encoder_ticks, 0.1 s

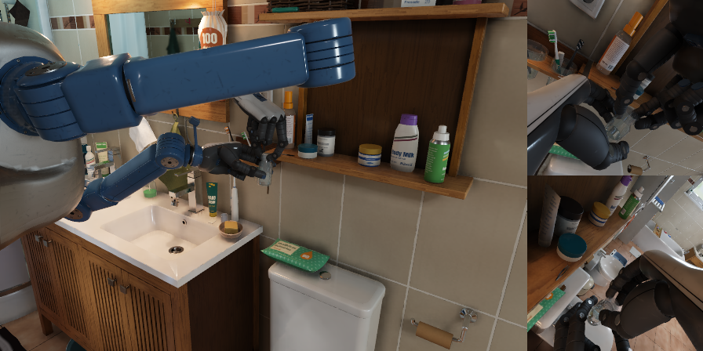R joints 108 52 -104 123 81 -116 149, 600 -332 1245, 0 1 -100, 13 -99 -1, 23, tips 29 44 177, 34 90 178, 8 86 176, -15 61 79, -31 60 72. L joints 30 2 -62 115 -13 -63 116, 597 -330 1194, 23 -91 -34, -97 -25 0, 45, tips 20 -34 176, 34 -100 178, 9 -101 178, -14 -60 81, -31 -59 74. Torso joints 550. Camera -259 -927 1544, 77 54 -33, 58 -82 1
3274,2641,862,3452,2967,730,3743,23,29,44,177,34,90,178,8,86,176,-15,61,79,-31,60,72,2385,2067,1338,3353,1901,1331,3365,45,20,-34,176,34,-100,178,9,-101,178,-14,-60,81,-31,-59,74,550

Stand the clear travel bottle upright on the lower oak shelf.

3274,2641,862,3452,2967,730,3743,7,26,70,168,31,73,173,8,77,173,-15,61,79,-31,60,72,2384,2067,1338,3353,1900,1332,3366,54,21,-30,177,34,-105,178,9,-104,178,-14,-58,88,-30,-56,79,550
